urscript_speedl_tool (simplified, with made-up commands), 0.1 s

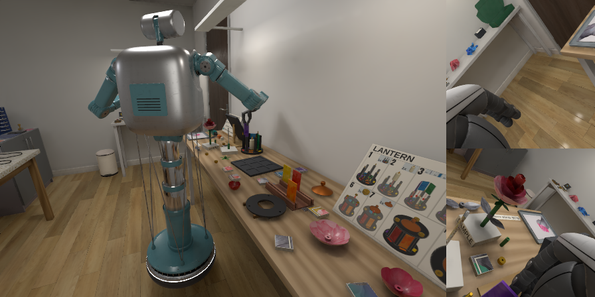R 164 296 1489, -5 100 3, -78 -6 63, 0, tips 15 39 124, 21 53 125, 3 52 125. L -631 256 1601, 0 100 0, 9 0 -100, 96, tips 15 12 123, 21 -106 124, 4 -106 125. Base. Camera 499, -1 31 95, 100 3 0

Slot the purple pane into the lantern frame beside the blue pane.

right: speedl(in_tool([0.002, -0.004, 0.119, 0.00, 0.00, 0.00]), a=5)
right: rq_move(254)
right: set_thumb([0.000, 0.000, 0.000])
right: set_index([0.000, 0.000, 0.000])
right: set_middle([0.000, 0.000, 0.000])
left: speedl(in_tool([0.000, 0.000, 0.000, 0.00, 0.00, 0.00]), a=5)
left: rq_move(0)
left: set_thumb([0.000, 0.000, 0.000])
left: set_index([0.000, 0.000, 0.000])
left: set_middle([0.000, 0.000, 0.000])
set_base([0.000, 0.000, 0.00])
